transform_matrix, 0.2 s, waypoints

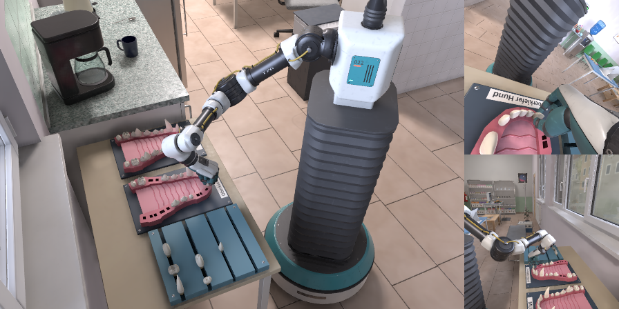R 322 -472 28, 1 -1 -100, -26 97 -1, 1, tips 16 34 124, 16 57 125, 7 44 66, -10 42 59, -21 41 53. Base. Camera 1284 -139 1145, -70 -18 -69, -24 97 0
matrix: -0.967 -0.257 0.007 0.322 -0.257 0.966 -0.008 -0.472 -0.005 -0.010 -1.000 0.028; gripper: 0.001; thumb: 0.016 0.034 0.124; index: 0.016 0.057 0.125; middle: 0.007 0.044 0.066; ring: -0.010 0.042 0.059; little: -0.021 0.041 0.053
base: 0.000 0.000 0.000

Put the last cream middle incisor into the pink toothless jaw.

matrix: -0.966 -0.257 0.007 0.322 -0.257 0.966 -0.008 -0.472 -0.005 -0.010 -1.000 0.022; gripper: 0.000; thumb: 0.016 0.039 0.123; index: 0.017 0.053 0.124; middle: 0.006 0.044 0.066
